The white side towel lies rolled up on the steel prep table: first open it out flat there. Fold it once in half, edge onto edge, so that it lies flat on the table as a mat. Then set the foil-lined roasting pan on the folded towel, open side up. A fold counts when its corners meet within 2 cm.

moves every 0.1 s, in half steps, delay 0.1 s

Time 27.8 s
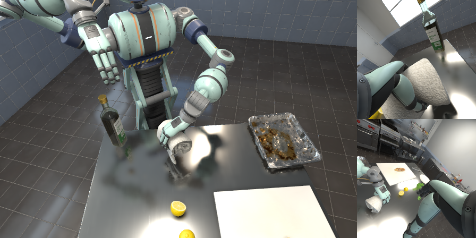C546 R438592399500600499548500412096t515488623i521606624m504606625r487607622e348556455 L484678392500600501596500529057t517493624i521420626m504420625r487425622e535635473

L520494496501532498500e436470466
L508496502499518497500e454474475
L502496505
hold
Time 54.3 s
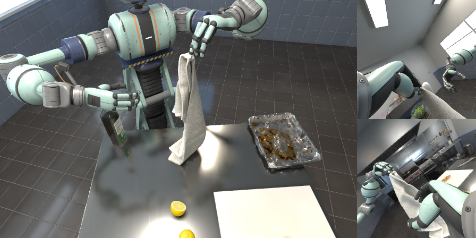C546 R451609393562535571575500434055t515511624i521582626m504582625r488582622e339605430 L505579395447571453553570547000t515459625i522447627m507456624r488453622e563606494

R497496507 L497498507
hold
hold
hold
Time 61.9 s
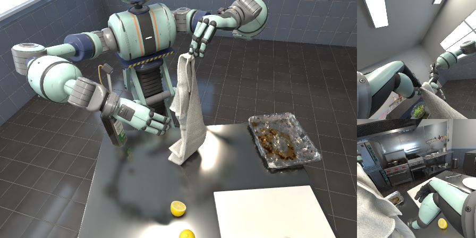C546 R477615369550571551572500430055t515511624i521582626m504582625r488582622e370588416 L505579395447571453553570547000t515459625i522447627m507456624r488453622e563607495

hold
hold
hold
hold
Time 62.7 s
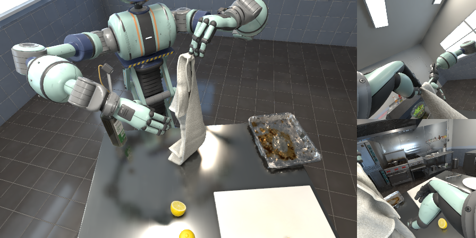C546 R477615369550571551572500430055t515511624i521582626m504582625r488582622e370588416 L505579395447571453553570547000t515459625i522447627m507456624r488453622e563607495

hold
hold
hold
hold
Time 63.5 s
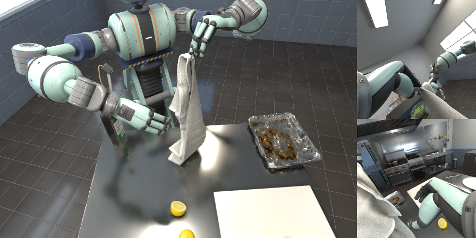C546 R477615369550571551572500430055t515511624i521582626m504582625r488582622e370588416 L505579395447571453553570547000t515459625i522447627m507456624r488453622e563607495

hold
hold
R501500507t500501500
R515512520t500504500i500496500m500496500r500496500
R532526532t500507500i500495500m500495500r500495500
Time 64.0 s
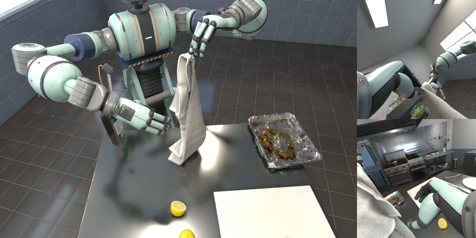C546 R477616369550571550572500430055t515512624i521581626m504582625r488582622e370588416 L505579395447571453553570547000t515459625i522447627m507456624r488453622e563607495

R539530540t500505500i500495500m500495500r500495500
R539530540499500502500t500504500i500495500m500495500r500495500
R533524535t500504500i500495500m500495500r500495500
R526518529m500496500r500496500
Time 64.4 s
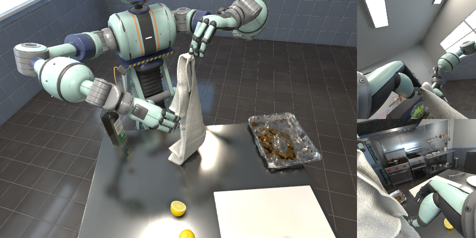C546 R486623377549571550572500430042t515518624i521575626m504575625r488576622e373587415 L505579395447571453553570547000t515459625i522447627m507456624r488453622e563607495

R521514527t500501500i500499500m500499500
R519510526t501508499i500495499m500497499
R517508525t500501500i500499500m500499500
R516510523t500503500i500498500m500499500
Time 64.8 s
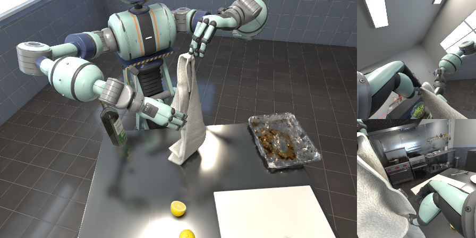C546 R491626381549571550572500430036t515521624i521572625m504572625r488573622e375587415 L505579395447571453553570547000t515459625i522447627m507456624r488453622e563607495

R510506516t500498500i500502500
hold
hold
hold
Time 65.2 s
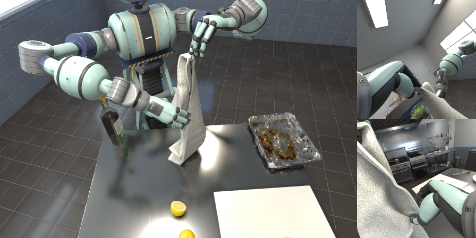C546 R493627384549571550572500430034t515522624i521572625m504571625r488573622e376586415 L505579395447571453553570547000t515459625i522447627m507456624r488453622e563607495

Rt500501500i500499500m500498500r500498500
Rt500504500i500496500m500495500r500495500
R498498505r500495500
Rt500504500i500496500m500495500r500495500
Rt500503500i500496500m500495500r500495500
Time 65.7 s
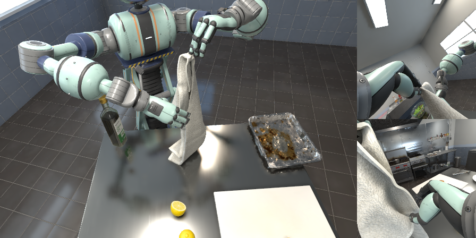C546 R493627384549571550572500430026t515526624i521568625m504566625r488567622e376586415 L505579395447571453553570547000t515459625i522447627m507456624r488453622e563607495

Rt500503500i500496500m500495500r500495500
Rt500503500i500496500m500495500r500495500
Rt500503500i500496500m500495500r500495500
Rt499503500i500496500m500495500r500495500
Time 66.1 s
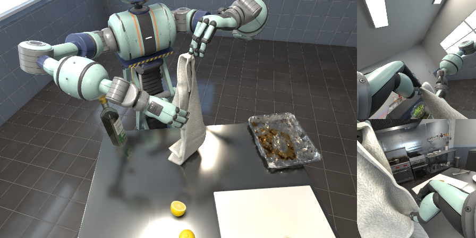C546 R493627384549571550572500430017t516529624i521563625m504560625r488561622e376586415 L505579395447571453553570547000t515459625i522447627m507456624r488453622e563607495

Rt499503500i500496500m500495500r500495500
Rt500504500i500496500m500495500r500495500
Rt500504500i500496500m500495500r500495500
Rt500504500i500496500m500495500r500494500
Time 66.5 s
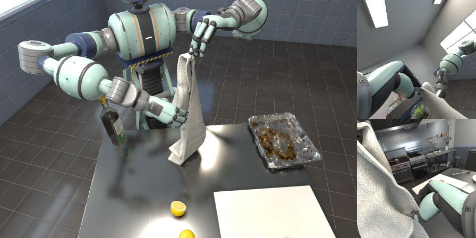C546 R493627384549571550572500430008t515533624i521558625m504554625r488555622e376586415 L505579395447571453553570547000t515459625i522447627m507456624r488453622e563607495

Rt500504500i500496500m500495500r500494500
Rt500504500i500495500m500495500r500494500
Rt500504500i500495500m500495500
Rt500505500i500495500
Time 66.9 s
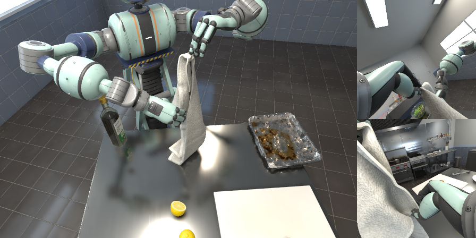C546 R493627384549571550572500430001t515536624i521554625m504550626r488549622e376586415 L505579395447571453553570547000t515459625i522447627m507456624r488453622e563607495

Rt500506500i500495499
Rt500508499i500494498
Rt501510497i499494498m500495497
Rt502523491i498487495m501491495
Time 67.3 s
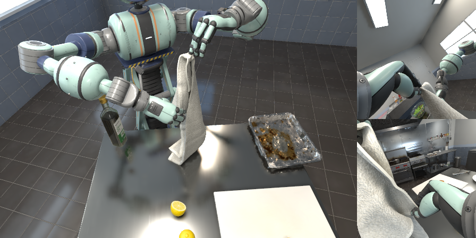C546 R493627384549571550572500430000t515537626i521551626m504550627r488548622e376586415 L505579395447571453553570547000t515459625i522447627m507456624r488453622e563607495

Rt504534484i498480491m501488493
Rt505537481i498479489m502488492
Ri499479490
hold
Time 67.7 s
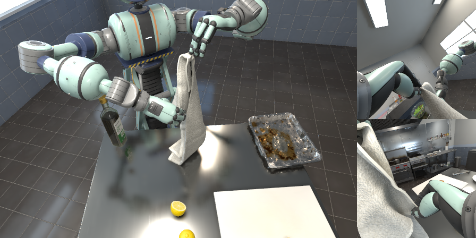C546 R493627384549571550572500430000t515538625i521550626m504549626r488548622e376586415 L505579395447571453553570547000t515459625i522447627m507456624r488453622e563607495

Rm502489494
hold
hold
hold
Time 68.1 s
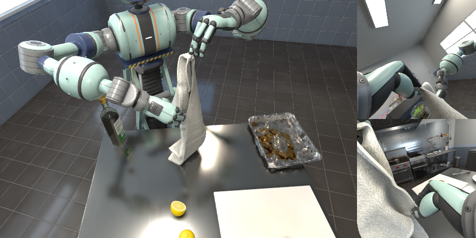C546 R493627384549571550572500430000t516538625i522550626m506548626r488547622e376586415 L505579395447571453553570547000t515459625i522447627m507456624r488453622e563607495

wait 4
R491468500494502499500 L523506506501496498500
R485438495485504500500 L549516507503494497500
R482426496482506501500 L561520510503494497500
R483428499483504499500 L561518510502494496500
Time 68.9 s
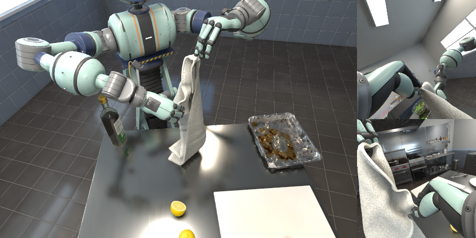C546 R491619382550574544570495429000t516538625i522550626m506548626r488547622e373580418 L512582396450572453552569550000t515459625i522447627m507456624r488453622e566608497

R486430496483504499500 L558520509504494495500
R488432492483506499500 L555522505504494495500
R497434492483506499500 L549526503504494495500
R509434495482506501500 L545532503504494495500e497510497
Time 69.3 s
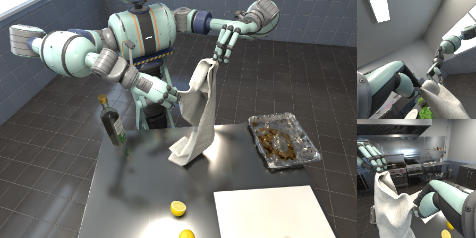C546 R489606380552578534567486427000t516538625i522550626m506548626r488547622e372575422 L524586396453575453552566554000t515459625i522447627m507456624r488453622e568610500

R521436497482506501500e545482498 L537538501504494495500e498510495
R529438498483508499500e551486495 L527544499504492495500e495514491
R533440495483508499500 L517552497505492494500
R533440495483508499500 L510558493507492494500
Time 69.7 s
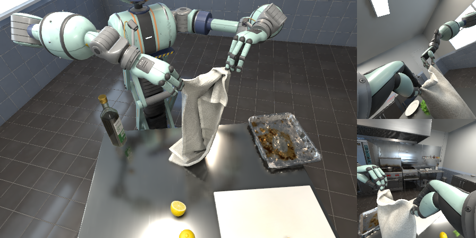C546 R494591378554582519563476426000t516539625i522550626m506548626r488547622e378566426 L534597395459578453551562559000t515459625i522447627m507456624r488453622e571614504

R533444495483508499500e559504485 L508556493506492496500
R534448498486506498500e555540461 L507554494504494495500
R521466498490504498500e545546459 L503536497502496496500
R505486498e534530474 L500514500501498498500
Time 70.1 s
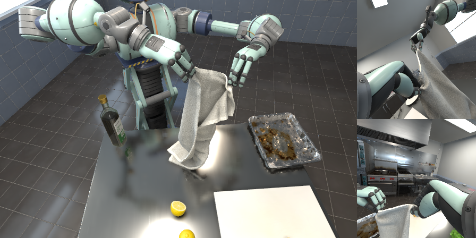C546 R501580376555583508560467427000t516539625i522550626m506548626r488547622e384566425 L536608394464581455551558564000t515459625i522447627m507456624r488453622e571617505

Re527518484
hold
hold
R497498507 L498496505
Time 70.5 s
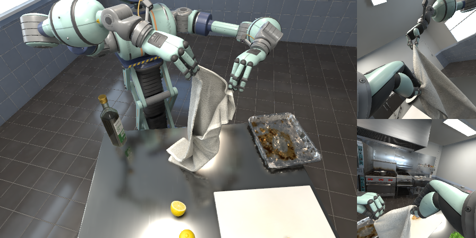C546 R502579375556583506559466427000t516539625i522550626m506548626r488547622e385568423 L536610393465582455551558564000t515459625i522447627m507456624r488453622e572618505

hold
R498498504500502500500
hold
hold
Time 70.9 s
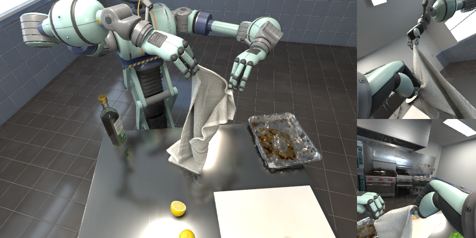C546 R502579375556583506558466426000t516539625i522550626m506548626r488547622e385568423 L536610393465582455550558564000t515459625i522447627m507456624r488453622e572618505

hold
hold
hold
hold
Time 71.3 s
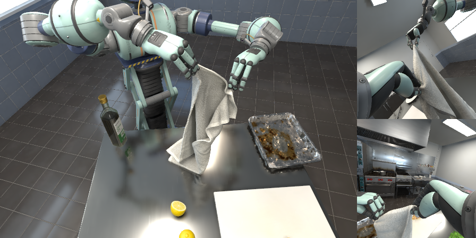C546 R502579375556583506558466426000t516539625i522550626m506548626r488547622e385568423 L536610393464582455551558564000t515459625i522447627m507456624r488453622e572618505

hold
hold
hold
hold
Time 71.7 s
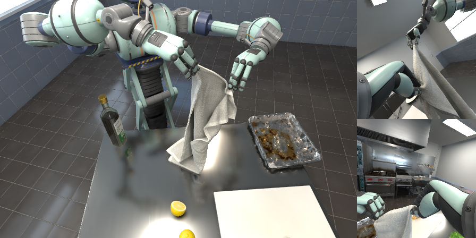C546 R502579375556583506558466426000t516539625i522550626m506548626r488547622e385568423 L536610393464582455550558564000t515459625i522447627m507456624r488453622e572618505

hold
hold
hold
hold
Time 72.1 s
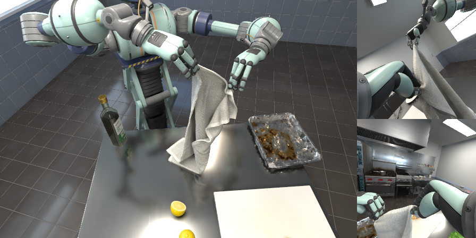C546 R502579375556583506558466426000t516539625i522550626m506548626r488547622e385568423 L536610393464582455551558564000t515459625i522447627m507456624r488453622e572618505

hold
hold
hold
hold
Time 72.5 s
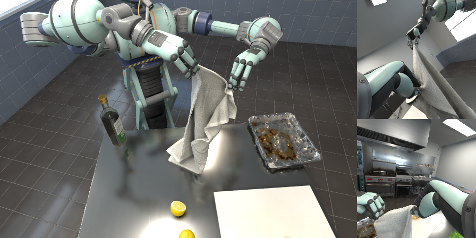C546 R502579375556583506558466426000t516539625i522550626m506548626r488547622e385568423 L536610393464582455551558564000t515459625i522447627m507456624r488453622e572618505

hold
hold
hold
hold
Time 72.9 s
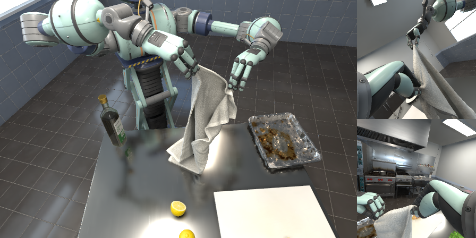C546 R502579375556583506558466426000t516539625i522550626m506548626r488547622e385568423 L536610393464582455550558564000t515459625i522447627m507456624r488453622e572618505

hold
Lt503476488i498516493m498501498r499495501
Lt501500498i500497499m497485502r499486501
Lt500520500i500478500m498472502r499476501
